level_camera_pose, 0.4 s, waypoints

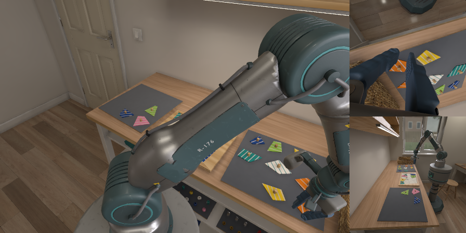R 408 664 354, -7 99 15, -40 -16 90, 22. Base. Camera 1580, 0 62 78, 100 1 0
R602666338493599515460484590022 B500500500

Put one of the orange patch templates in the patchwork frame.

R606667339504599516518484597022
